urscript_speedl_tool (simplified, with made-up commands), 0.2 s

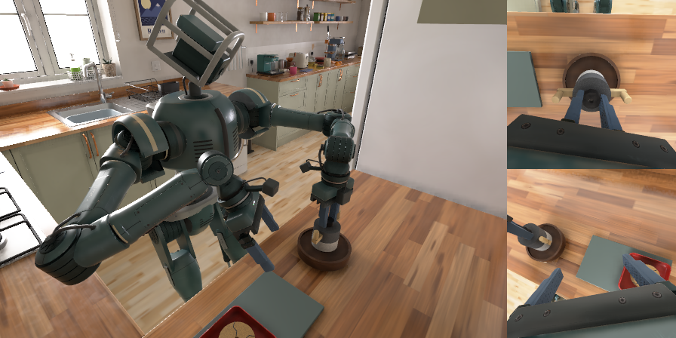R 38 426 461, 53 84 -8, -15 0 -99, 110. L 204 479 613, 0 100 0, 81 0 59, 29. Base. Camera 596, 0 47 88, 100 0 0

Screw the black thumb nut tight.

right: speedl(in_tool([0.000, 0.000, 0.000, 0.00, 0.00, 0.00]), a=5)
right: rq_move(0)
left: speedl(in_tool([-0.003, 0.004, 0.000, 0.00, 0.00, 0.00]), a=5)
left: rq_move(158)
set_base([0.000, 0.000, 0.00])
